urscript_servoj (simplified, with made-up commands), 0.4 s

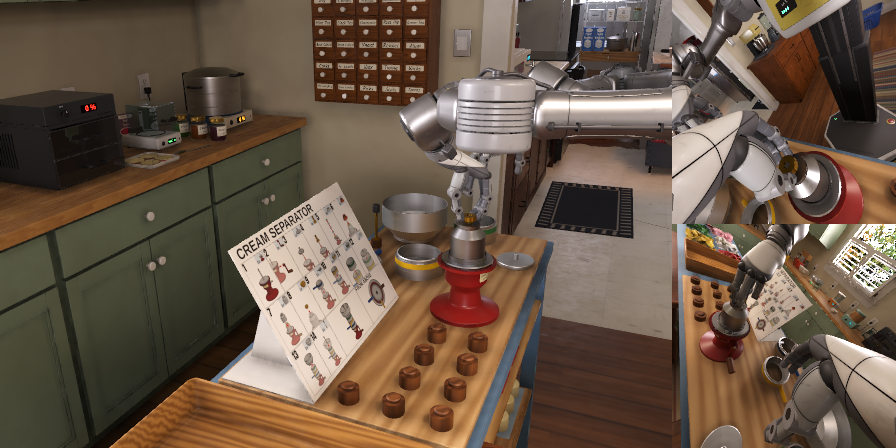R joints 48 70 -50 140 57 -66 42, 524 -189 267, 0 0 -100, 77 64 0, 83, tips 10 1 134, 26 100 135, 7 101 136, -11 43 71. L joints 81 51 -76 106 125 -67 -69, 538 63 242, 1 0 -100, 65 76 1, 21, tips 16 -33 133, 25 -70 135, 7 -68 135, -11 -46 60. Torso joints 816. Base. Camera 266 1254 679, 41 -84 -35, -90 -43 -2
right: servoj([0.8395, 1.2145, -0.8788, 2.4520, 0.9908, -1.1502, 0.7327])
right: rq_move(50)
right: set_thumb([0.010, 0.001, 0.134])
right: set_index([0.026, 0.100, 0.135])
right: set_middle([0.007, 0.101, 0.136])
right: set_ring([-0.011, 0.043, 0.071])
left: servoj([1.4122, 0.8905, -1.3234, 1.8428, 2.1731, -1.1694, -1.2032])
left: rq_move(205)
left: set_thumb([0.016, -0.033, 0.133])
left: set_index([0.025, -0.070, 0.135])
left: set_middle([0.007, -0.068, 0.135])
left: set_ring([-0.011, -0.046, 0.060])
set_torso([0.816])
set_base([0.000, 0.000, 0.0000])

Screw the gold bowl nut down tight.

right: servoj([0.8421, 1.2123, -0.8793, 2.4559, 0.9888, -1.1552, 0.7377])
right: set_thumb([0.010, 0.000, 0.134])
left: servoj([1.4379, 0.7490, -1.3021, 1.6930, 2.2179, -1.5117, -1.6028])
left: rq_move(242)
left: set_thumb([0.015, -0.047, 0.130])
left: set_index([0.024, -0.063, 0.133])
left: set_middle([0.007, -0.063, 0.132])
set_base([0.000, 0.000, 0.0003])
